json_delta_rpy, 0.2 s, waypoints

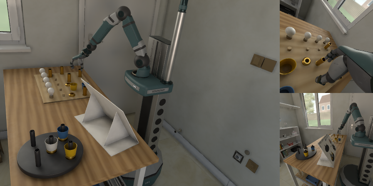R 413 -383 151, 0 1 -100, 65 -76 0, 67, tips 15 6 125, 21 88 126, 4 88 126. Base. Camera 869 1206 796, -51 -74 -44, -85 50 14

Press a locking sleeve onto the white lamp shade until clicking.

{"arm": {"position": {"x": -30.7, "y": -60.9, "z": -8.1}, "rotation": {"roll": -0.5, "pitch": 0.2, "yaw": -6.0}, "thumb": {"thumb_x": 0.0, "thumb_y": 0.1, "thumb_z": 0.0}, "index": {"index_x": 0.0, "index_y": 0.1, "index_z": 0.0}, "middle": {"middle_x": 0.0, "middle_y": 0.7, "middle_z": -0.1}}}
